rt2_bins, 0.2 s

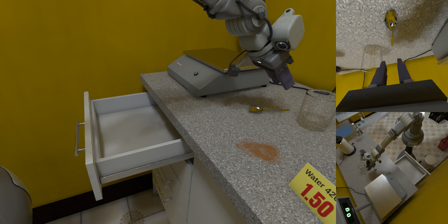R 637 -512 1015, 40 -58 -71, 82 57 0, 30. Camera 48 -405 1199, 80 33 -50, 39 -92 1

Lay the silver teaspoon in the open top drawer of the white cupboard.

0 138 116 106 121 123 117 174
